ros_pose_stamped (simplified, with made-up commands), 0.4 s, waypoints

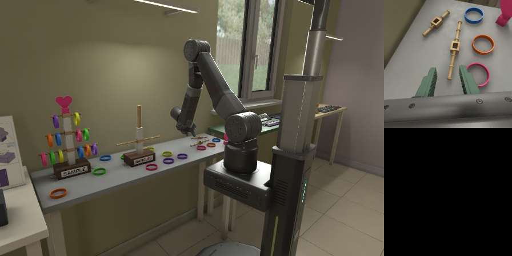R 532 -202 88, 17 -68 -72, -97 -25 1, 40. Base. Camera -394 853 522, 63 -73 -27, -75 -66 3
pose: {position: {x: 0.5318, y: -0.2024, z: 0.0877}, orientation: {x: 0.733, y: -0.566, z: 0.296, w: 0.234}}
gripper: {position: 0.0398}
base: {forward: 0.0000, left: 0.0000, turn_left: 0.000}

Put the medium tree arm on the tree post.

pose: {position: {x: 0.5332, y: -0.2837, z: 0.0540}, orientation: {x: 0.653, y: -0.654, z: 0.271, w: 0.270}}
